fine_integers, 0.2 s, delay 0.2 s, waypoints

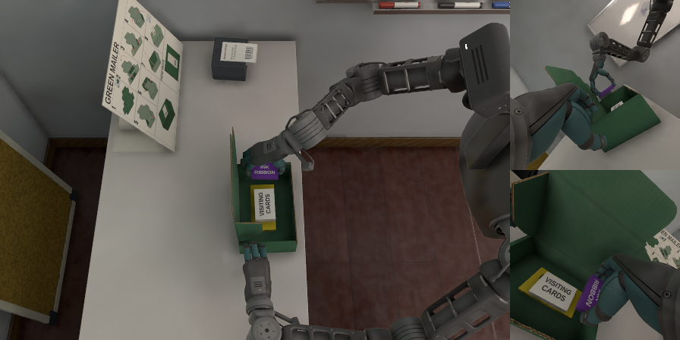R 591 -68 896, 0 -1 -100, 100 1 0, 69, tips 16 5 124, 21 89 125, 4 88 125, -13 88 122. L 609 175 873, 9 -63 -77, -7 77 -64, 49, tips 15 -15 124, 21 -79 125, 4 -79 125, -13 -80 122. Base. Camera 615 545 2147, 0 -44 -90, -100 0 0
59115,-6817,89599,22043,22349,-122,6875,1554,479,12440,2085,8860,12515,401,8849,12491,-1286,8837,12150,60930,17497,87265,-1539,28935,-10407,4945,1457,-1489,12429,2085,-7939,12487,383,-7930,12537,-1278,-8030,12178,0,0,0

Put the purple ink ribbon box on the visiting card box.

60112,183,86599,21775,22591,-93,5451,1540,1991,12344,2081,8040,12525,406,8343,12431,-1275,8630,12153,60973,17578,87323,-1540,28932,-10408,4886,1465,-1466,12429,2089,-7958,12489,387,-7903,12464,-1298,-8074,12176,-33,1,0
